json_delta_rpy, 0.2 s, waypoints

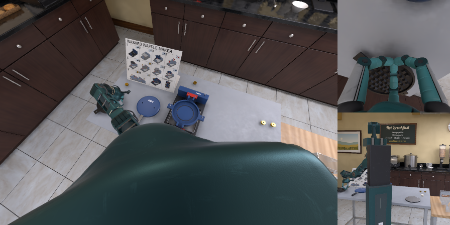R 600 196 32, 1 4 -100, -77 63 2, 0, tips 0 -9 143, 7 4 143, -3 2 142. Base. Camera 87 -19 756, 41 -13 -90, -30 -95 0

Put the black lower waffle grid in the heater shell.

{"arm": {"position": {"x": 0.3, "y": 0.2, "z": -0.8}, "rotation": {"roll": -0.1, "pitch": 0.1, "yaw": 0.0}, "grip": 0.04, "thumb": {"thumb_x": 0.0, "thumb_y": 3.1, "thumb_z": 1.5}, "index": {"index_x": -5.6, "index_y": -3.5, "index_z": -3.4}, "middle": {"middle_x": 6.5, "middle_y": -3.5, "middle_z": -3.9}}, "base": {"forward": -0.3, "left": 0.0, "turn_left": 0.0}}
